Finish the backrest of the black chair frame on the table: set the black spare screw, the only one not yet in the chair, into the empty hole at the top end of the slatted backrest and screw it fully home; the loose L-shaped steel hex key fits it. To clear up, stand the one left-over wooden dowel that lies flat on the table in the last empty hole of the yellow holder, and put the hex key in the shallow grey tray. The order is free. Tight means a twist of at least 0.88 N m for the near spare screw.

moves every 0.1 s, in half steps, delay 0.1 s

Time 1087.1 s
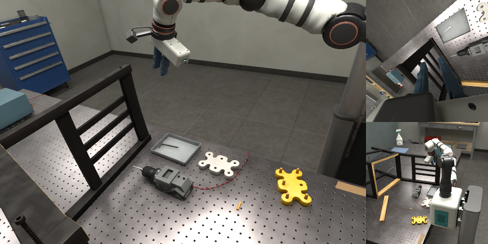C534 R473573429470591528562541433035e548527445

R527546418492478506500
R528538422490480506500
R523526438491484504500
R518516457493488503500
R511508478496492501500
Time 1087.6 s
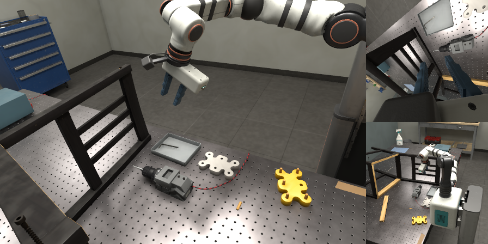C534 R479583409461590516571541442040e547532447

hold
hold
hold
hold
hold
R503504497
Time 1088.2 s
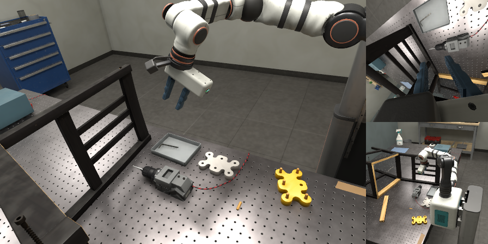C534 R480584407460591514572540444040e547533447

R501524480493494503500
R502558447484482507500
R510594412473470508500
R528614381461462509500
R551610358451460509500
